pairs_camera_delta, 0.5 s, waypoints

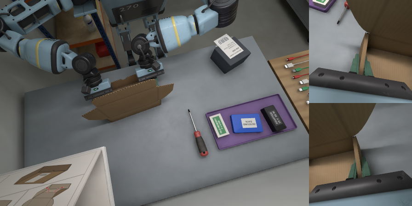R -206 25 709, 26 84 48, -94 34 -8, 9. L 4 -52 727, 26 83 48, -94 34 -8, 9. Base. Camera 703, -4 -32 -95

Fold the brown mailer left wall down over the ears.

R: position x=+1 y=+0 z=-4 rotation rx=-0.7 ry=+0.0 rz=-0.5 grip=-3 | L: position x=-1 y=+0 z=-5 rotation rx=-0.9 ry=+0.1 rz=+0.6 grip=-3 | base forward=+0 left=+0 turn_left=+0.0
